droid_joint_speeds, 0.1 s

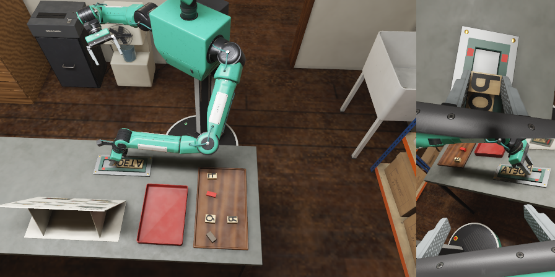R joints 2 70 26 143 -65 75 -5, 360 -254 385, 26 72 -65, 88 -46 -15, 110. L joints 57 18 -71 84 -125 65 3, 660 -38 65, 27 -39 -88, -83 -55 -1, 44. Torso joints 745. Base. Camera 1016 797 1405, -45 -33 -83, -59 81 0

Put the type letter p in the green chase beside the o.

[0.01, 0.01, -0.01, 0.00, 0.00, -0.01, 0.00, 0.00, -0.05, -0.04, 0.00, -0.22, 0.18, -0.09, -0.26, 0.74, -0.001, 0.000, 0.000, 0.00]
